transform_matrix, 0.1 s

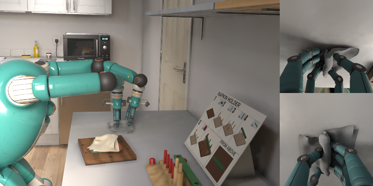R 498 75 18, 1 0 -100, 8 100 0, 0, tips 0 -7 147, 12 10 147, -12 9 148. L 563 71 32, -24 2 -97, -7 -100 0, 34, tips 0 26 146, 12 -25 147, -12 -25 146. Base. Camera 305 -1546 559, 19 96 -22, 98 -18 3
right matrix: -0.997 0.075 0.010 0.498 0.075 0.997 -0.001 0.075 -0.010 0.000 -1.000 0.018; gripper: 0.000; thumb: 0.000 -0.007 0.147; index: 0.012 0.010 0.147; middle: -0.012 0.009 0.148
left matrix: 0.968 -0.069 -0.241 0.563 -0.066 -0.998 0.021 0.071 -0.242 -0.004 -0.970 0.032; gripper: 0.034; thumb: 0.000 0.026 0.146; index: 0.012 -0.025 0.147; middle: -0.012 -0.025 0.146
base: 0.000 0.000 0.000

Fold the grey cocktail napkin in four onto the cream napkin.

right matrix: -0.997 0.075 0.008 0.498 0.075 0.997 -0.002 0.075 -0.008 -0.002 -1.000 0.017; thumb: 0.000 0.014 0.136; index: 0.012 -0.005 0.140; middle: -0.012 -0.006 0.141
left matrix: 0.968 -0.068 -0.241 0.565 -0.065 -0.998 0.021 0.071 -0.241 -0.004 -0.970 0.034; thumb: 0.000 0.026 0.145
